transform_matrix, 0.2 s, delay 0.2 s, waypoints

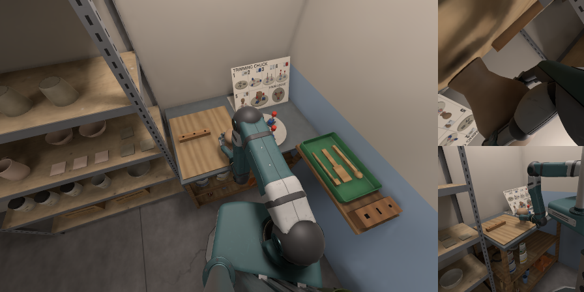R 537 200 111, 98 -18 7, 18 98 0, 92, tips 16 -11 123, 22 97 127, 5 95 125. Camera 8 185 869, 52 9 -85, 17 -99 0
matrix: 0.069 0.182 0.981 0.537 -0.013 0.983 -0.181 0.200 -0.998 0.000 0.070 0.111; gripper: 0.092; thumb: 0.016 -0.011 0.123; index: 0.022 0.097 0.127; middle: 0.005 0.095 0.125

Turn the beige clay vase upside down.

matrix: 0.067 0.181 0.981 0.536 -0.011 0.984 -0.180 0.202 -0.998 0.001 0.068 0.102; gripper: 0.076; thumb: 0.012 0.010 0.126; index: 0.021 0.083 0.129; middle: 0.004 0.082 0.124
